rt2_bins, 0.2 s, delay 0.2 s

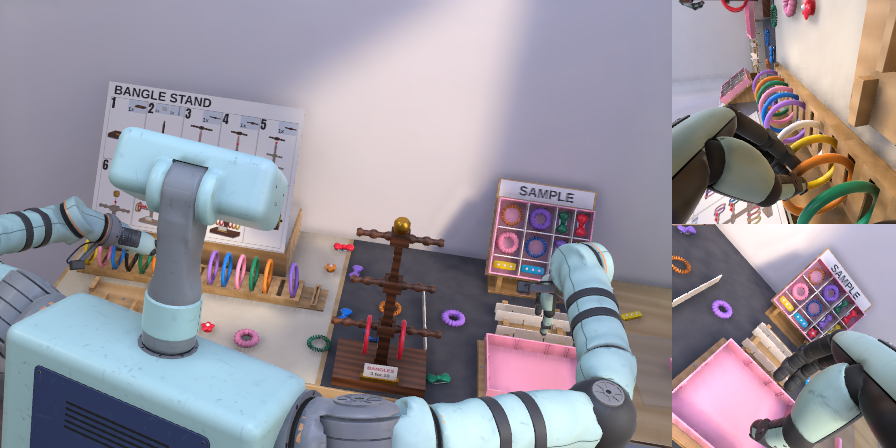R 654 -358 934, 0 0 -100, 96 28 0, 38, tips 12 14 104, 18 65 106, 3 65 105. L 627 414 803, 71 7 -70, -20 98 -10, 3, tips 13 -31 105, 18 -47 106, 4 -47 106. Base. Camera -542 -430 1801, 79 31 -53, 41 -91 9

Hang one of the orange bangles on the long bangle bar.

0 128 128 128 128 128 128 134 128 128 128 128 128 128 128 128 128 114 124 143 128 128 128 255 128 128 128 128 128 128 128 128 128 128 128 128
